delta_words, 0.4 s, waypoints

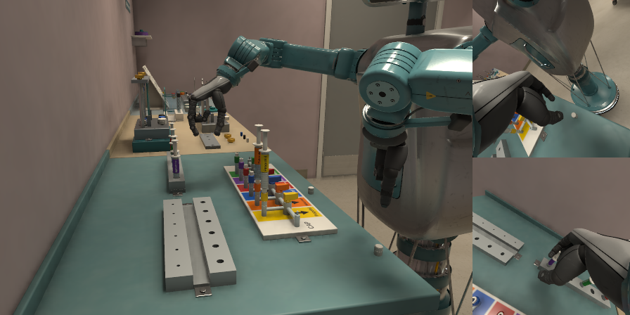R -73 179 906, 3 97 -26, -98 -2 -19, 22, tips 15 21 124, 15 73 125, 7 43 74. L 248 223 588, 0 100 0, -32 0 -95, 16, tips 15 -25 125, 16 -69 125, 6 -43 74. Base. Camera 335, 0 26 96, 100 0 0

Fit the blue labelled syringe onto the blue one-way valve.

R left 84 down 4 away 59 tipaway 1 open 1t500500500i500500500m500500500 L right 0 open 1t500500500i500501499m500500500 B500500500
